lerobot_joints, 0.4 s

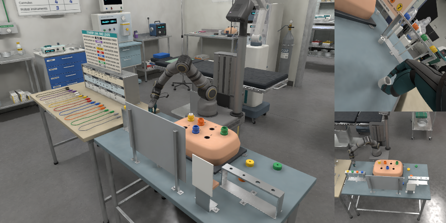R joints 13 35 -57 118 78 67 -130, 318 -275 42, 0 0 -100, 96 27 0, 9, tips 13 24 104, 13 56 105, 6 36 59. Torso joints 471. Base. Camera 1272 984 757, -60 -69 -40, -74 67 -4
{"j1.pos": 13.3, "j2.pos": 34.6, "j3.pos": -56.6, "j4.pos": 118.4, "j5.pos": 77.6, "j6.pos": 67.3, "j7.pos": -129.9, "grip.pos": 11, "thumb_x.pos": 12.8, "thumb_y.pos": 24.2, "thumb_z.pos": 104.1, "index_x.pos": 13.4, "index_y.pos": 55.6, "index_z.pos": 104.8, "middle_x.pos": 5.6, "middle_y.pos": 36.2, "middle_z.pos": 58.6, "t1.pos": 471.2, "forward.pos": 0.0, "left.pos": 0.0, "turn_left.pos": 0.0}

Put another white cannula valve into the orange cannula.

{"j1.pos": -6.8, "j2.pos": 12.7, "j3.pos": -67.6, "j4.pos": 126.1, "j5.pos": 57.2, "j6.pos": 63.5, "j7.pos": -122.2, "grip.pos": 0, "thumb_x.pos": 13.8, "thumb_y.pos": 31.5, "thumb_z.pos": 102.9, "index_x.pos": 14.1, "index_y.pos": 47.7, "index_z.pos": 103.2, "middle_x.pos": 5.6, "middle_y.pos": 36.3, "middle_z.pos": 54.0, "t1.pos": 471.4, "forward.pos": 0.0, "left.pos": -0.2, "turn_left.pos": 0.0}
